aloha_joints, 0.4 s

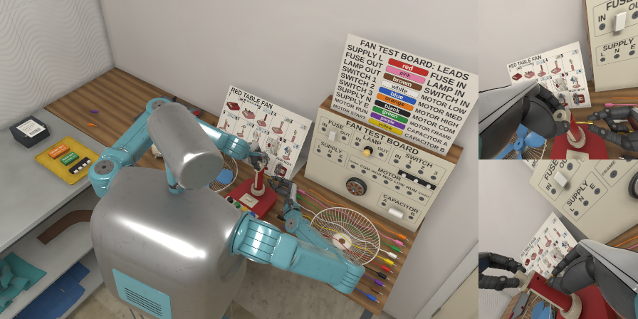R joints 37 53 -71 103 90 22 58, 498 -120 158, 27 96 1, 96 -26 -9, 0, tips 16 35 124, 16 56 126, 6 45 63. L joints 98 9 -99 102 -131 81 -56, 497 -58 216, 11 -32 -94, -95 -31 0, 20, tips 15 -29 124, 21 -62 125, 4 -65 125. Torso joints 349. Base. Camera -474 -411 1281, 64 29 -71, 43 -90 2
[1.713, 0.163, -1.732, 1.784, -2.291, 1.412, -0.972, 0.21, 0.015, -0.029, 0.124, 0.021, -0.062, 0.125, 0.004, -0.065, 0.125, 0.651, 0.929, -1.240, 1.806, 1.563, 0.388, 1.007, 0.00, 0.016, 0.035, 0.124, 0.016, 0.056, 0.126, 0.006, 0.045, 0.063, 0.349, 0.000, 0.000, 0.000]

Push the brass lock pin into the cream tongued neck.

[1.713, 0.165, -1.731, 1.787, -2.290, 1.413, -0.971, 0.05, 0.016, -0.044, 0.120, 0.020, -0.051, 0.122, 0.004, -0.060, 0.124, 0.649, 0.920, -1.236, 1.807, 1.582, 0.385, 0.982, 0.00, 0.018, 0.053, 0.118, 0.019, 0.038, 0.119, 0.006, 0.045, 0.063, 0.349, 0.000, 0.000, 0.000]
